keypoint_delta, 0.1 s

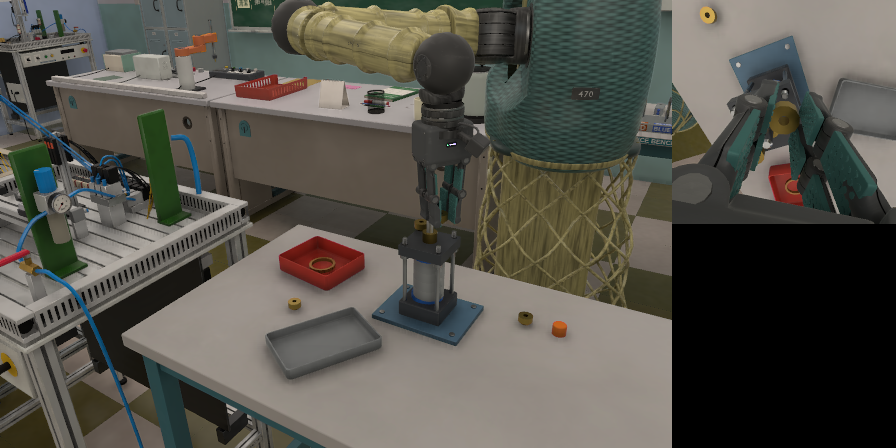R 150 375 832, 1 100 0, -94 1 -34, 22. Base. Camera 607, -2 43 90, 100 5 0

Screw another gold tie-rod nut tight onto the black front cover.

R500518499489499496511499504 B500500500
